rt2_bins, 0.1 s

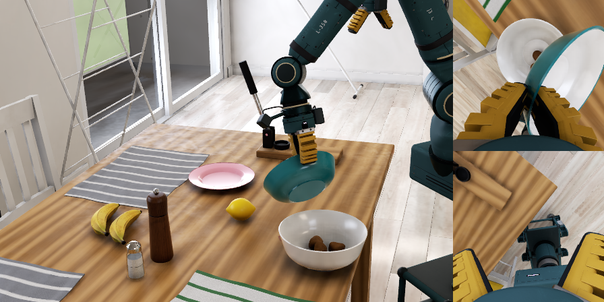R 542 59 403, 0 0 -100, 0 -100 0, 87. L 97 557 240, -32 -3 -95, 94 -15 -32, 2. Camera -1008 1230 770, 85 -37 -37, -41 -91 -4

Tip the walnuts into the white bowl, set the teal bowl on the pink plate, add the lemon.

0 128 128 128 128 128 128 1 147 131 123 124 115 124 255
